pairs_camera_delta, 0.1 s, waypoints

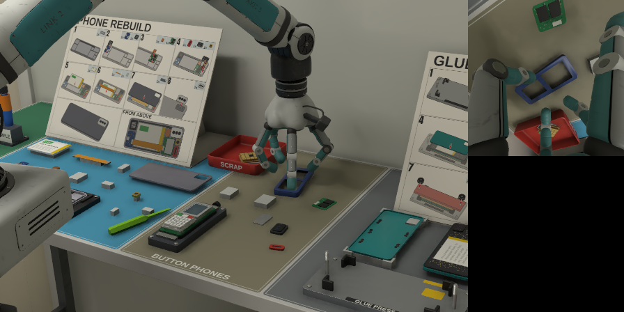R 114 19 1502, 4 92 39, -93 -11 36, 60, tips 0 -38 139, 110 -35 132, 22 31 140, -23 31 139, -112 -36 130. Base. Camera 644, -4 -92 -39

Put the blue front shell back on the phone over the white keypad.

position x=+3 y=+26 z=+10 grip=+1 thumb thumb_x=+0 thumb_y=+0 thumb_z=+0 index index_x=+3 index_y=-1 index_z=-4 middle middle_x=+0 middle_y=+0 middle_z=+0 ring ring_x=+0 ring_y=+0 ring_z=+0 little little_x=-2 little_y=-1 little_z=-2 | base forward=+0 left=+0 turn_left=+0.0
